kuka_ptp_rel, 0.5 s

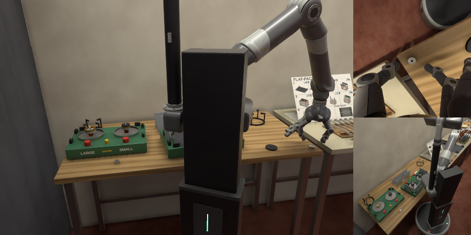R joints 53 50 10 101 -25 35 -131, 446 -388 62, 0 0 -100, 2 100 0, 64, tips 0 -45 176, 30 124 157, 0 42 178, -30 123 159. Torso joints 908. Base. Camera -921 -193 656, 87 35 -36, 36 -93 -3

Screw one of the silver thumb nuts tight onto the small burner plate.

PTP_REL {A1 -0.28, A2 2.01, A3 -0.38, A4 -0.76, A5 -0.09, A6 -1.47, A7 0.75}
GRIP(23.8)
SET_thumb({thumb_x 0.0, thumb_y 5.6, thumb_z -1.0})
SET_index({index_x 0.0, index_y 0.8, index_z 0.2})
SET_middle({middle_x 0.0, middle_y -9.4, middle_z -1.1})
SET_ring({ring_x 0.0, ring_y -0.5, ring_z 0.3})
